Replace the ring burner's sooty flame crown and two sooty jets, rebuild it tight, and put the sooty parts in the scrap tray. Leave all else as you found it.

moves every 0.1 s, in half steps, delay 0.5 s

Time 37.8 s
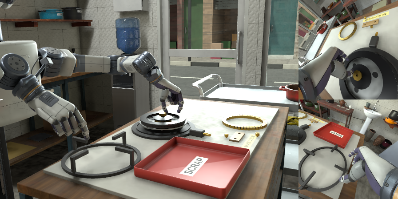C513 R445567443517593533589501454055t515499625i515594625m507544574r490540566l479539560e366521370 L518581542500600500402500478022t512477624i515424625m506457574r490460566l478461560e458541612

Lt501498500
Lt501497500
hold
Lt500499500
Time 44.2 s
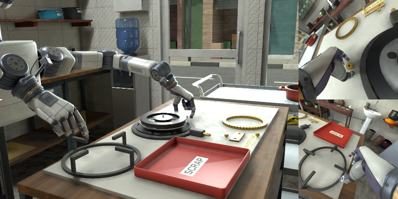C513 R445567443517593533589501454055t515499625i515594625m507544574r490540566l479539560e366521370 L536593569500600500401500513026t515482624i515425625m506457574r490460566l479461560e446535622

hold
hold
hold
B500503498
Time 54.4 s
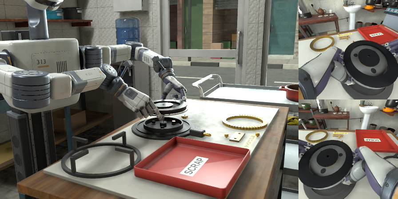C513 R498578522540582541571500430060t508498623i511602624m507544573r490540564l479540558e419537449 L521578552471582451413500550060t509503624i511399623m506457572r490460565l479460558e476528662

R434490413e390494428 L412490390498502499500
R432492412501492498500e382490436 L412490390498502499500
R432492412501492498500e376484444 L411492392
R432492412501490498500 L411494392498502499500
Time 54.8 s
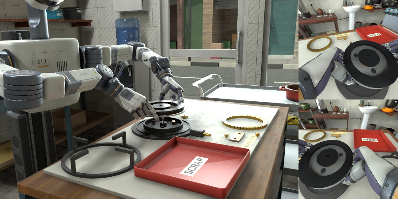C513 R492578514540582541571500430060t508498623i511602624m507544573r490540564l479540558e409535439 L515578544472582451413499549060t509503624i511399623m506457572r490460565l479460558e483529658

R432490412 L409492391
R431492414501490498500 L411492392496502498500e578512338
R431492414 L411492392496502498500e564508325
R431490414499490497500 L412492394
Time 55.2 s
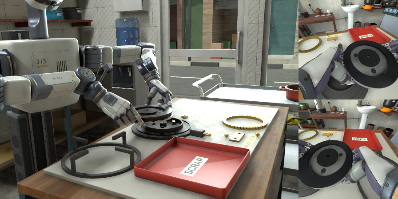C513 R479578495539582542573501431060t508498623i511602624m507544573r490540564l479540558e386534427 L501578526473582450412499547060t508503624i511399623m506457572r490460565l479460558e499531642

R432490417 L414492395498502499500
R438492424501490498500e391480512 L419492402
R446496434 L428494412498502499500
R466502458 L447502437
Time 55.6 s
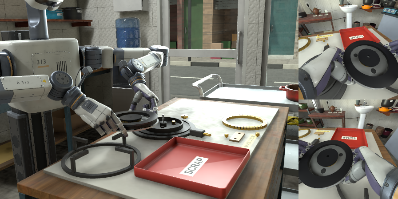C513 R466578476538582543575501433060t508498623i511602624m507544573r490540564l479540558e359532421 L487578507474582449410499545060t508503624i511399623m506457572r490460565l479460558e514533614

R481510483498494499500 L463512459
R496518505 L479518479
R502522514 L487520490e498510486
R503522517 L490520493
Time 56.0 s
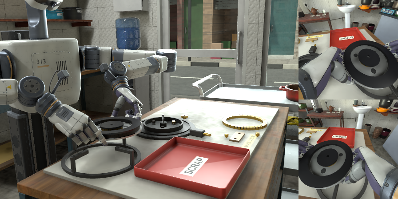C513 R453578458537582544576501435060t508498623i511602624m507544573r490540564l479540558e336529424 L473578489475582449410499543061t509503624i511399623m506457572r490460565l479460558e517536584

R504516515501494498500 L491516491
R506506516
L491500491
hold
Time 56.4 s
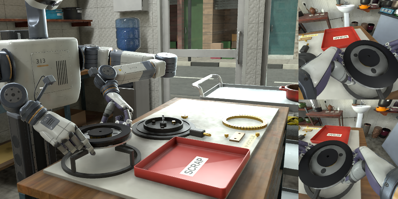C513 R448581452536582544577501436060t508498623i511602624m507544573r490540564l479540558e332530425 L468581483475582449409499542061t509503624i511399623m506457572r490460565l479460558e516540577

hold
R497498501 L499498506
R488496488 L508496521
R483494479t505501501i505495502 L512496527t504499501i504506503m500500501
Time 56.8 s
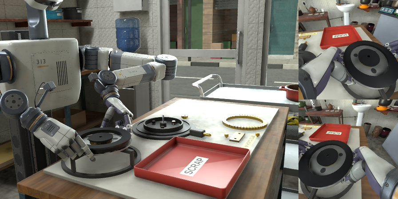C513 R448584452536582544577501436060t509498624i511602624m507544573r490540564l479540558e332531425 L468585483476582449409499542061t510504624i511399623m506457572r490460565l479460558e516541577

R482490481t502498501i502499501m500500501r500500501l500499501 L513492525t502501500i502500501r500500501l500501501
R488482488t501495500i501503500r500500502e483486503 L508482517t501504500i501495500m500500502
R496472494e493486501 L506472507r500500501
R501460498i500501500e495482502 L502458501i500498500e500486500
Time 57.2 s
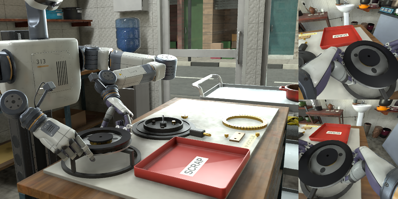C513 R447584450536582545578501437058t513498624i513598625m507544573r490540564l479540558e331531425 L469585485475582449410499543058t513503624i513403624m506457572r490460565l479460558e516541580

R500452500 L500452500e503464497
R497456501 L500454500
R500464500 L500466500
R500482500 L500482500
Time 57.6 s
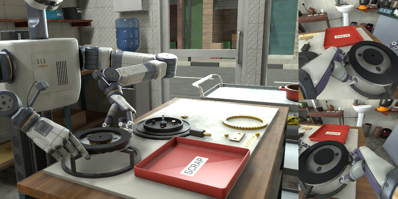C513 R445581448536582545578500438061t515495624i515599626m507544574r490540566l479539559e327529426 L470581488475582448410500544062t515506625i515401625m506457574r490460565l479461559e517539585

hold
hold
hold
hold
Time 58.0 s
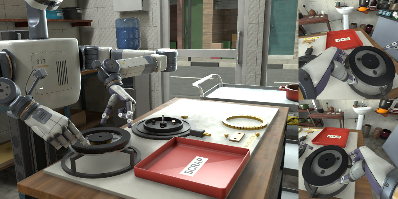C513 R445573448536582545578500438062t515494624i515599626m507544574r490540566l479539559e326527427 L470573488475582449410500544062t515506625i515401626m506457574r490460566l479461559e517534584

Lm500500501
Lt500501500i503498500m499499512
Lt500504499i506495499m498487533
Lt500505499i507494499m499458546
Lt500505499i506496499m501445536
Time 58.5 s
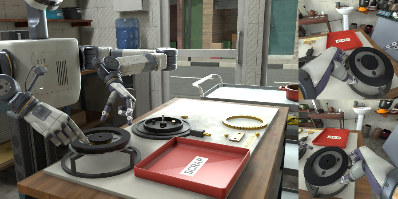C513 R445572448536582545578500438062t515494624i515599626m507544574r490540566l479539559e326526427 L470572488474582449410500544062t515506625i515401626m506457574r490460566l479461559e517533584

Lm502456516
Lm501474502
hold
hold
hold
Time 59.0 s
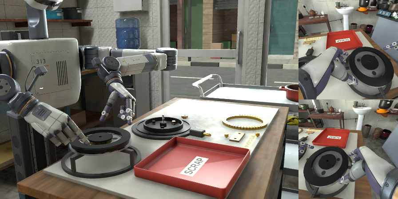C513 R445572448536582545578500438062t515494624i515599626m507544574r490540566l479539559e326526427 L470572488474582449410500544082t515510624i521396625m504431618r490460566l479461559e517533584

hold
R500488500t500505500i500498500 L507496508503500499500t500483501i500512501m500512500
R500478500 L517492516505498498500
R500472500i500497499 L531494529511494494500t500486501i500512500m500512500
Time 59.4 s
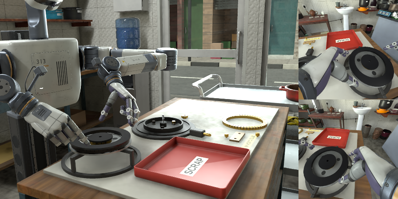C513 R445572448536582545578500438062t515494624i515599626m507544574r490540566l479539559e326526427 L470572488474582449410500544096t515512623i524394624m506394625r490460566l479461559e517533584

R500476500i500499500 L542504539519492493500t500487500i500511500m500512500
R500484500t500509501i500493501r500500499e502496501 L558516552526488490500t500486500i500512500m500512500e500476539
Rt499500500i500499500r500501500e500496500 L569524562534488489500t500487500i500512500m500512500e497476545
Rt500498500r500501500 L578528570536486488500t500490500i500511500m500512500e496478549
R500500500i500502499r500500501 L580528571536486488500t500491500i500512500m500512500e495486546
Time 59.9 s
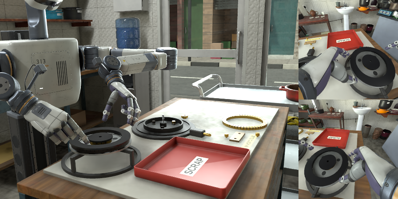C513 R445570448536582545578500438056t515499624i515597626m507544574r490540566l479539559e326526427 L473572490476583450410500543077t515497624i524406626m506405625r490460566l479461559e517531587

L581530574536484488500t500491500i500512500m500512500e494490543
L580528571536486488500t500498499i500503499m500502499e494492537
Re500496500 L570528563534486487500t502481495i499510498m500510497r500500498l500499499
L559522553530488487500t500496499i500503499m500503499r499500500l501500500
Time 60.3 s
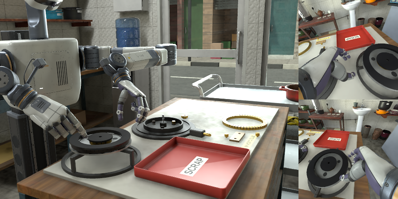C513 R445567448536582545578500438051t515503625i515593626m507544574r490540566l479539559e326525427 L484575501485592465407499537047t515482625i524421626m506420625r490460566l479461559e517527596

L545522542522490490500t502481494i499512498m500511497r500500499l501500499e498498510
L535514529513494495500t499506502i500499501m500500501r500500501l500500501e497496516
L519510517t500493498i499503499m500504499r500500499l500500499
L507506508t499510503i501496501m500496502r500500501l500500501
